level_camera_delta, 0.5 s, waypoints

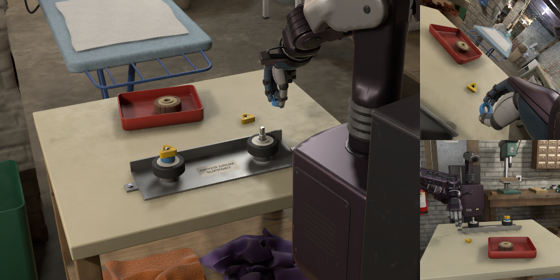R 101 593 1237, -1 100 0, -32 0 95, 19, tips 13 22 104, 20 53 105, 6 54 105, -9 35 48, -18 35 43. Base. Camera 661, -2 48 88, 100 5 0

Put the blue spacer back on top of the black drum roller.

R467480402499500499485t501513496i499493498m500493498r500501499l500500500 B500500500
